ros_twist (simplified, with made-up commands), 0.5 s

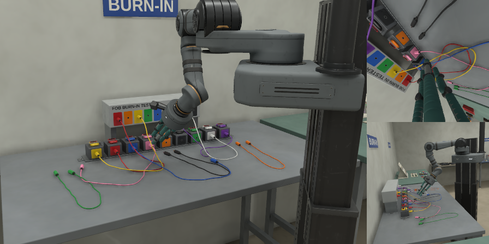R 473 -307 98, 57 -43 -70, -56 42 -72, 28. Base. Camera 113 973 526, 19 -95 -26, -98 -20 0

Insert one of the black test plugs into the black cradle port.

twist: {linear: {x: -0.168, y: -0.131, z: -0.014}, angular: {x: 0.01, y: 0.00, z: 0.42}}
gripper: {position: 0.028}
cmd_vel: {linear: {x: 0.000, y: 0.000}, angular: {z: 0.000}}
